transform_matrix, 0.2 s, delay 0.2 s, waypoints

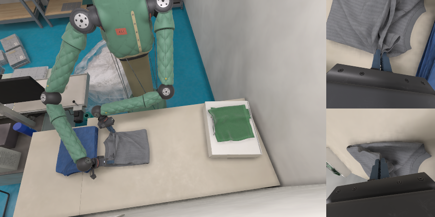R 798 -363 85, -4 57 -82, -24 -80 -55, 3. L 570 -325 86, 47 17 -87, -7 -97 -22, 4. Base. Camera 1112 -37 1313, -45 10 -89, 28 96 -3
right matrix: 0.971 -0.238 -0.040 0.798 -0.173 -0.802 0.572 -0.363 -0.168 -0.548 -0.819 0.085; gripper: 0.003
left matrix: 0.880 -0.066 0.470 0.570 -0.163 -0.972 0.167 -0.325 0.446 -0.224 -0.866 0.086; gripper: 0.004
base: 0.000 0.000 0.000

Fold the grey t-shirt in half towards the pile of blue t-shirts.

right matrix: 0.970 -0.241 -0.041 0.798 -0.174 -0.798 0.577 -0.367 -0.172 -0.553 -0.816 0.080
left matrix: 0.876 -0.066 0.477 0.568 -0.163 -0.973 0.165 -0.329 0.454 -0.222 -0.863 0.081; gripper: 0.000
base: 0.000 0.000 -0.001
